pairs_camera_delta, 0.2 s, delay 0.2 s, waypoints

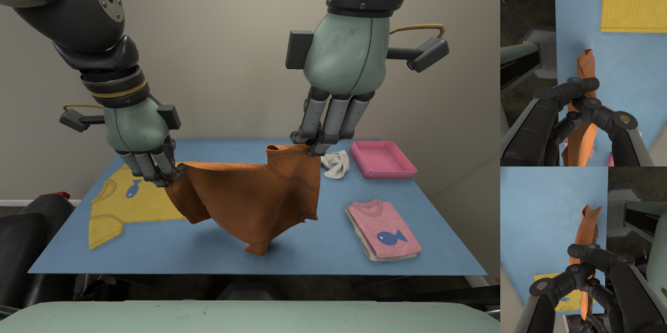R 95 -43 260, -1 66 75, 0 75 -66, 0, tips 0 5 139, 23 -8 140, 0 17 150, -23 -9 140. L -154 8 318, 0 66 76, 0 -76 66, 0, tips 0 -5 140, 23 8 140, 0 -17 150, -23 7 141. Base. Head 0 49. Camera 603, 0 -66 -75

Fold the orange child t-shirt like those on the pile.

R: position x=+1 y=-3 z=+49 rotation rx=-0.2 ry=+0.6 rz=+0.1 thumb thumb_x=+0 thumb_y=+13 thumb_z=-10 index index_x=+0 index_y=+0 index_z=+0 middle middle_x=+0 middle_y=-27 middle_z=-11 ring ring_x=+0 ring_y=+0 ring_z=+0 | L: position x=+0 y=-4 z=+48 rotation rx=+0.2 ry=+0.1 rz=+0.0 thumb thumb_x=+0 thumb_y=-14 thumb_z=-10 index index_x=+0 index_y=-1 index_z=+0 middle middle_x=+0 middle_y=+27 middle_z=-11 ring ring_x=+0 ring_y=+1 ring_z=-1 | base forward=+0 left=+0 turn_left=+0.0 | head pan=+0.2 tilt=+0.1
